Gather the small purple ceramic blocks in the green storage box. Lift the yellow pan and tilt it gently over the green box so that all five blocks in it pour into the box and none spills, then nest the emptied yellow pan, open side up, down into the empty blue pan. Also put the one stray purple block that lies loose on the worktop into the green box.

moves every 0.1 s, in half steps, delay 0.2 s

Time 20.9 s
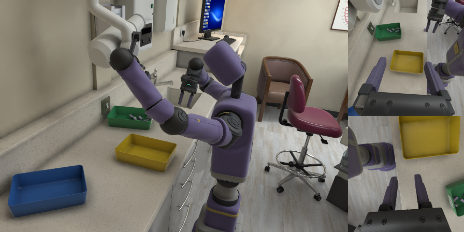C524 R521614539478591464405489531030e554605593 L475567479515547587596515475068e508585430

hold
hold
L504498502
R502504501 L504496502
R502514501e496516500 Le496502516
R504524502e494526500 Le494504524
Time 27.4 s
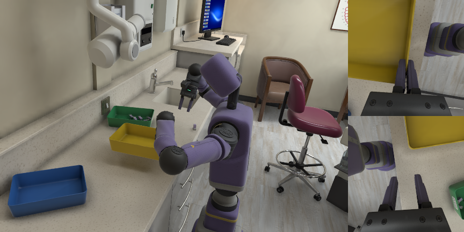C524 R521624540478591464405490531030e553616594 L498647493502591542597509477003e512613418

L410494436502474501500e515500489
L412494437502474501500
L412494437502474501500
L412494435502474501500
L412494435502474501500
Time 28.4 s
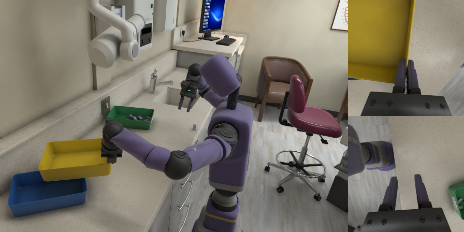C524 R521624540478591464405490531030e553616594 L450644457485589544597505524003e509613420

L454498465501484503500
L468498473501490503500
L479498483499494502500
L492498492
L503498499498498504500
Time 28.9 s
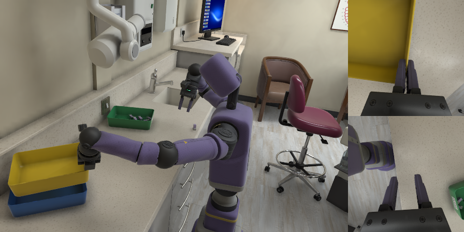C524 R521624540478591464405490531030e553616594 L436644447479588544593504536003e501612431

hold
hold
hold
L503498503
hold
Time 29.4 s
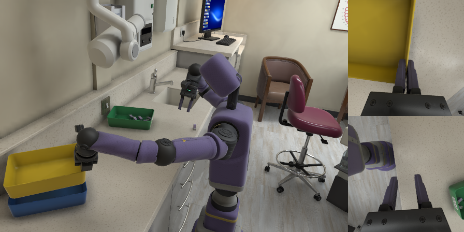C524 R521624539478591464405490531030e553616594 L435644446478588543593505538003e502612430

L506504502
L507512503501500503500
L506518502
L504520500
L502518494
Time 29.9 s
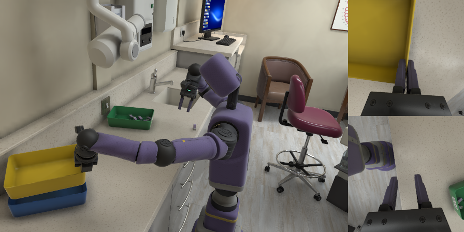C524 R521624540478591464405490531030e553616594 L435647447478588543593505537003e502613430

L500514489
L500516494497500503500
L503522503492500503500
L508524508492500503500
L510524508492500503500
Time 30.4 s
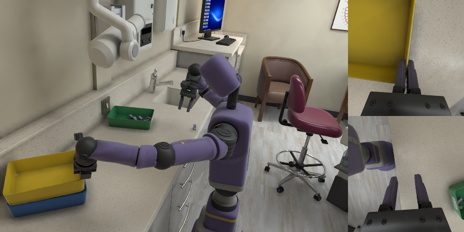C524 R521624540478591464405490531030e553616594 L434652445477588541593506537003e502616430

L508522508492500503500
L506516507494500504500
L507508505
L506504502
hold
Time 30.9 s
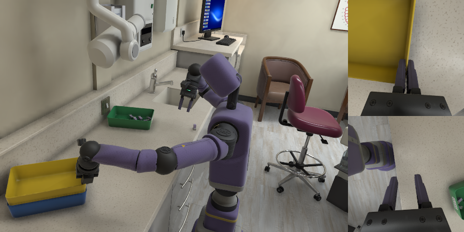C524 R521624540478591464405490531030e553616594 L435659447476590535592511537003e504618427

hold
hold
L504500502498500499527
hold
hold
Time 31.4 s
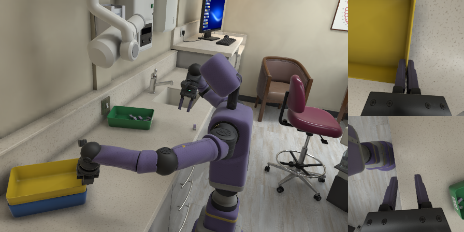C524 R521624540478591464405490531030e553616594 L435659447476591535592510537004e503618427

L506498502
hold
hold
L506490502
L507474503
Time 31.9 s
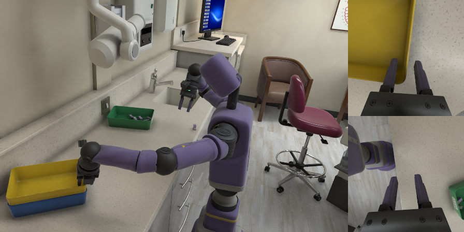C524 R521624540478591464405490531030e553616594 L435659447476591535592510537030e503618427

L514456504
Re497502501 L530436506e513472484
L553430509
L578440511
L588454513
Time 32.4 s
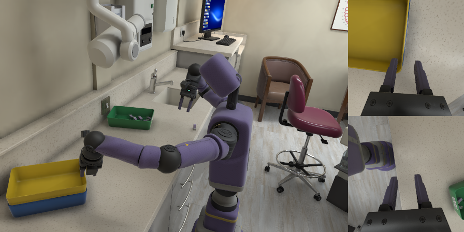C524 R521624540478591464405490531030e553616594 L441646448476591534592511537030e508613422

L578460511
L561464510
L542470509
L526480506
L514490504
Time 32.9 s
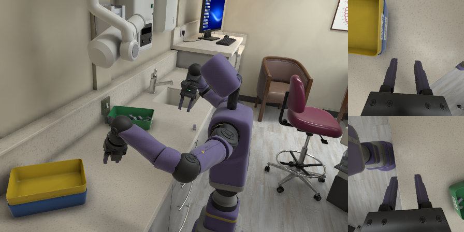C524 R521624540478591464405490531030e553616594 L459636451475591534592511537030e519613413

hold
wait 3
L504498502
L506496502
hold
hold
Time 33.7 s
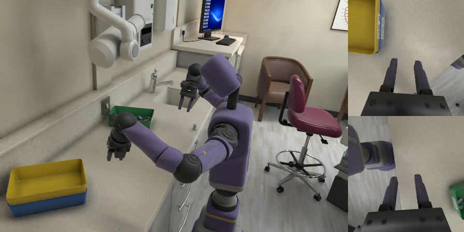C524 R521624540478591464405490531030e553616594 L460635451476591535592510537030e519612412

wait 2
R502500501500502500500
R501502503497502501500
R500502504494502500500e500514500 L504498502
R500504506489504500500e500526500
R497506507487508501500e506532502
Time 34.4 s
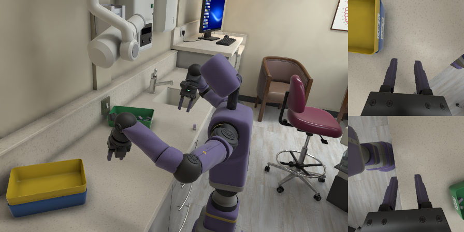C524 R520624540478590462406491532030e553617594 L460634451476591535592510537030e519612412

R495510511487510501500e506534500
R495512513485510500500e507538499
R493514517483514499500e512542498
R493516521481518499500e520546500
R495520528481520499500e523548497
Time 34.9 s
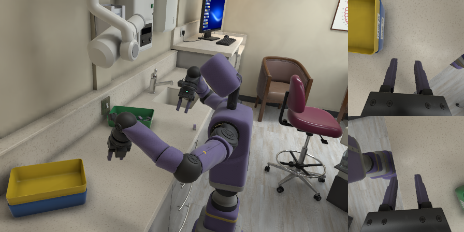C524 R518627543474584452409496542030e556627595 L460634451476591535592510537030e519612412

R497524533482524497500e529548497
R499528539484526497500e536546496
R501532544484530496500e542544494
R506534548488532493500e546538493
R511538552490534492500e551534491
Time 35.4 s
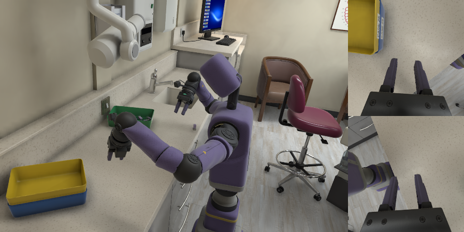C524 R516634552464576445422508562030e567640594 L460634451476591535592510537030e519612412

R515540556493536491500e557530489
R522542561496536490500e558522490
R528542562501536487500e560512491
R535540562504536486500e560504491
R540536560506536485500e558496490
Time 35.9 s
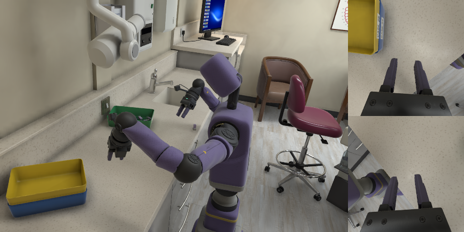C524 R520645568454576454448519583030e583648592 L460634451476591535592510537030e519612412

R542532559511532485500e558490492
R544528555513530486500e551480493
R545524552513528484500e548478494
R544518549513524484500e541474496
R542512544514520487500e532472496
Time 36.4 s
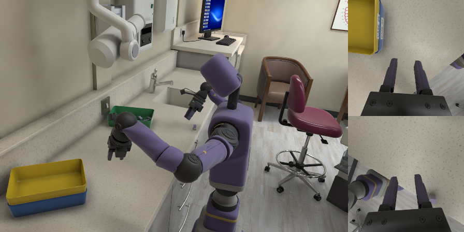C524 R531654585454585475478516596030e599646589 L460634451476591535592510537030e519612412

R538508538514518487500e529472497
R534504532514516487500e524472499
R531502528514512488500e520474500
R527500524510510491500e515478500
R521498517508508492500e513480501
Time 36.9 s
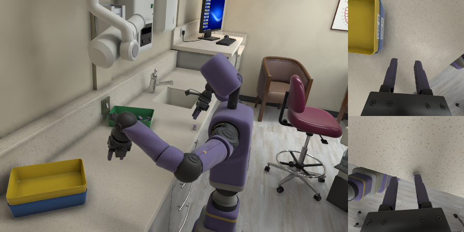C524 R541656595462592494495505600030e607639587 L460634451476591535592510537030e519612412

R514498513507504494500e506486502
R510500508505502498500e502492501
R505500504503502499500
hold
R503498499
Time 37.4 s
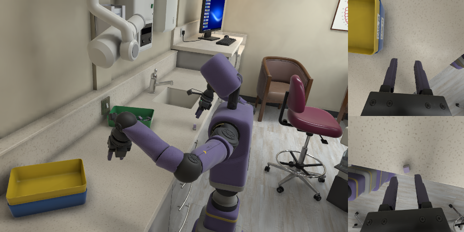C524 R544656599466594500500500600030e609637587 L460634451476591534592510537030e519612412

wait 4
R503500497
hold
hold
hold
R498514499500504500500
R494530498500510500500
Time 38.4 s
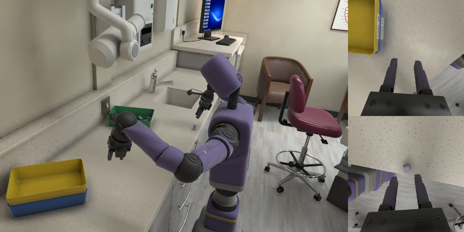C524 R544656598466594500500500600030e609637587 L460634451476591534592510537030e519612412

R494544498500512500500
R496552500500510500500
R498548499
R501540498
R501530498
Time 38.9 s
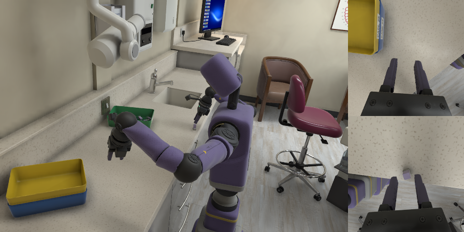C524 R542667598466594502508500600030e611639585 L460634451476591534592510537030e519612412

R500520500
R502510501
R503502499
hold
hold
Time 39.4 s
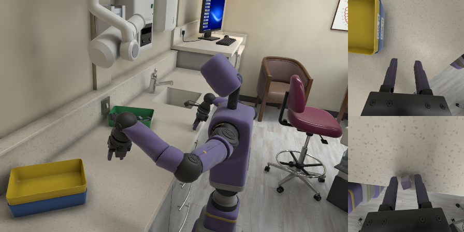C524 R542673598466594502508500600030e612640584 L460634451476591534592510537030e519612412

R503498499500500500470
hold
hold
hold
R502500501
hold
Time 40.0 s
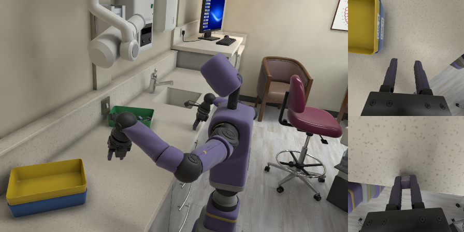C524 R542673598466594503508500600014e612640584 L460634451476591534592510537030e519612412

R502496501
R502482501
R500462500
R492440499
R479426498
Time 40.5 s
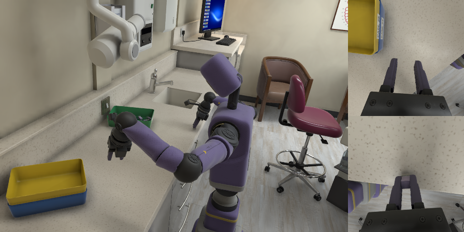C524 R542669598466594503508500600014e611639585 L460634451476591534592510537030e519612412

R447432497
R414448498
R395466497
R389480497501502503500
R387490496e399412518
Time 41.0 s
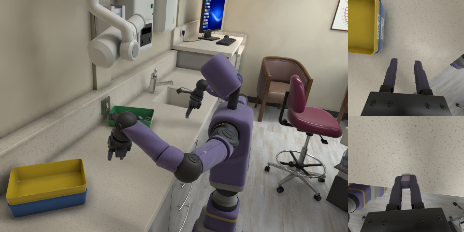C524 R524654598467595502508500600014e594623597 L460634452476591534592511537030e519612412

R387496496
R388500494
R390502497e385450475
R397504498e389460464
R408504498
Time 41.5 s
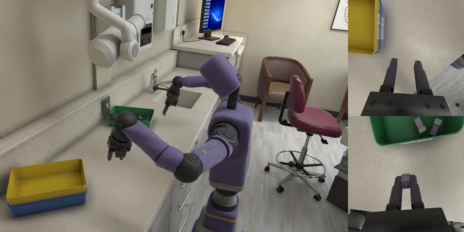C524 R493654596467594502508500600014e565603596 L460634451476591534592511537030e519612412

R425504499
R440506499
R457504499
R471504501
R487502501
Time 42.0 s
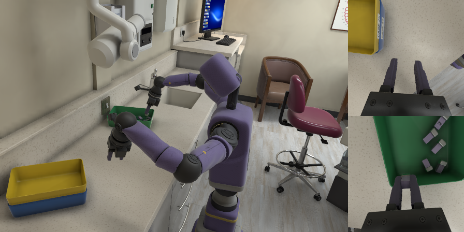C524 R473655595467594503508500600014e545603587 L460634451476591534592511537030e519612412

hold
hold
hold
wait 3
R506498500
hold
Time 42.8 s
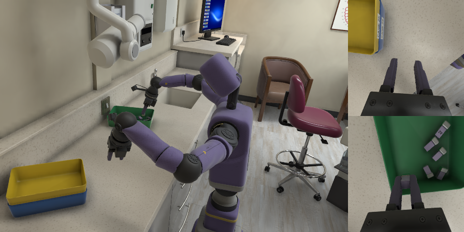C524 R470656595466594503508500600014e542603586 L460634451476591535592510537030e519612412

hold
hold
R503516499
R503534497
R505546498
R505550498e487518495
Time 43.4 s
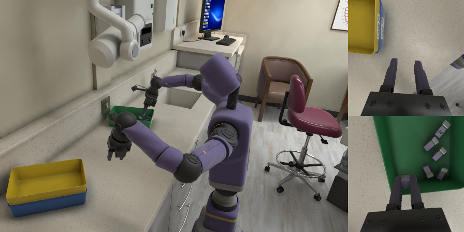C524 R470658595466594503508500600014e542605586 L460634451476591535592510537030e519612412

R505546498e485510489
R505536498e479506487
R504528500e481508488
R504518500e483506489
R504508500
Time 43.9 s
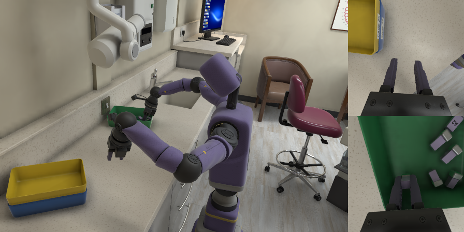C524 R470670595466594503508500600014e539607584 L460634451476591535592510537030e519612412

hold
hold
R504500500499500502512
hold
R504498500500500500500
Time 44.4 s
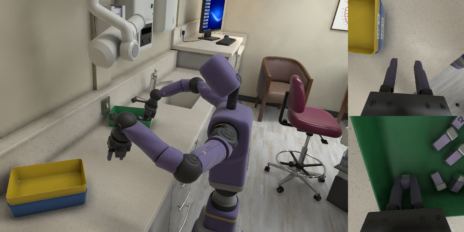C524 R470672595466594503508500600014e539607584 L460634451476591535592510537030e519613412

hold
R504496500
R504480500
R505460498
R510434498
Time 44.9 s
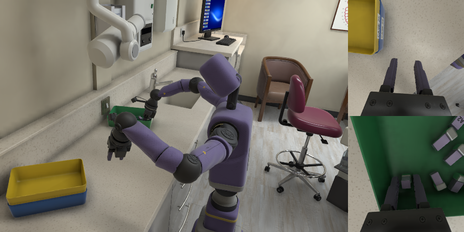C524 R470671595466594503508500600026e539606584 L460634451476591535592510537030e519613412

R513416495
R527410487
R541412480
R547424476e544464510
R542440477e539478510
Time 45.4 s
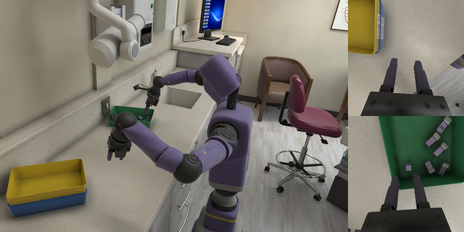C524 R475649593465594503508500600026e547593584 L460634451476591535592510537030e519613412

R533458484
R524472490
R513486495
R507496499
R504498500
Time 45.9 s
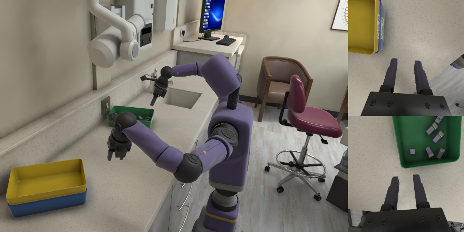C524 R483639589466594503508500600026e556588586 L460634451476591535592510537030e519612412

hold
hold
hold
hold
hold
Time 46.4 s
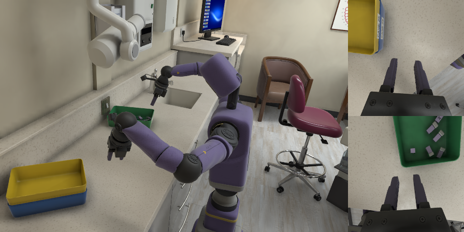C524 R483638589466594503508500600026e556588586 L460634451476591535592510537030e519612412

hold
hold
hold
hold
hold
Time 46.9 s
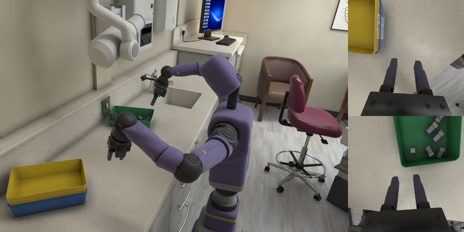C524 R483638589466594503508500600026e556588586 L460634451476591535592510537030e519612412

done
